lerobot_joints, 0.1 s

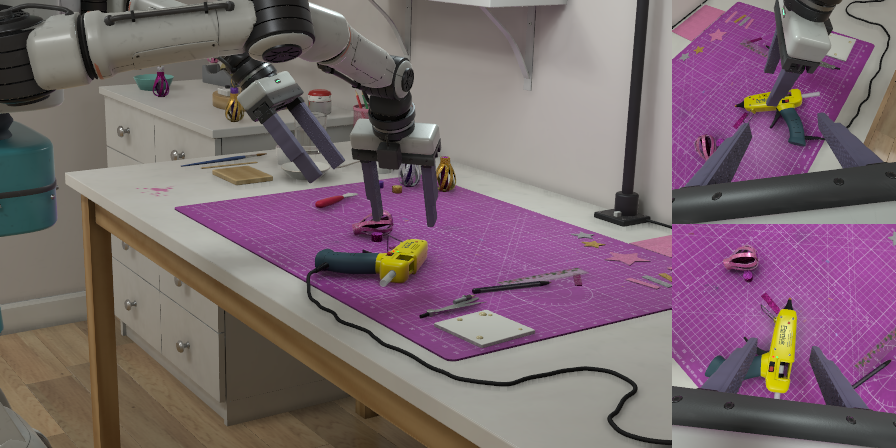R joints 101 25 -124 63 -62 44 -11, 672 -161 850, 33 27 -91, 63 -78 0, 78. L joints 97 19 -103 90 -102 42 28, 574 -73 921, 41 -50 -76, -78 -63 0, 98. Torso joints 316. Camera -322 -1575 1310, 50 82 -27, 85 -52 1
{"right_j1.pos": 100.9, "right_j2.pos": 25.3, "right_j3.pos": -124.1, "right_j4.pos": 63.5, "right_j5.pos": -61.9, "right_j6.pos": 44.4, "right_j7.pos": -11.0, "right_grip.pos": 61, "left_j1.pos": 96.6, "left_j2.pos": 19.5, "left_j3.pos": -102.5, "left_j4.pos": 90.3, "left_j5.pos": -101.6, "left_j6.pos": 42.4, "left_j7.pos": 28.0, "left_grip.pos": 77, "t1.pos": 315.9}

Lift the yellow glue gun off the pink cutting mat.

{"right_j1.pos": 98.1, "right_j2.pos": 23.7, "right_j3.pos": -123.4, "right_j4.pos": 60.1, "right_j5.pos": -61.7, "right_j6.pos": 43.9, "right_j7.pos": -12.5, "right_grip.pos": 61, "left_j1.pos": 96.6, "left_j2.pos": 19.4, "left_j3.pos": -102.5, "left_j4.pos": 90.3, "left_j5.pos": -101.5, "left_j6.pos": 42.4, "left_j7.pos": 27.8, "left_grip.pos": 77, "t1.pos": 315.9}
